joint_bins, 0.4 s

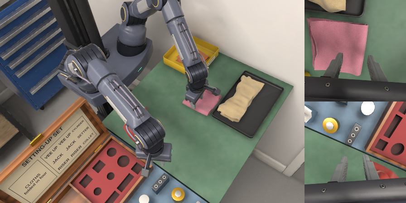R joints -7 47 -30 51 2 81 47, 608 -322 182, 0 0 -100, -86 -50 0, 31. L joints -27 56 -11 77 -16 58 32, 538 41 51, 0 8 -100, 3 -100 -8, 49. Torso joints 525. Camera 889 -548 1091, -41 38 -83, 78 62 -10

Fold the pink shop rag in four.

128 128 128 128 128 128 128 71 129 135 128 129 127 120 128 114 128
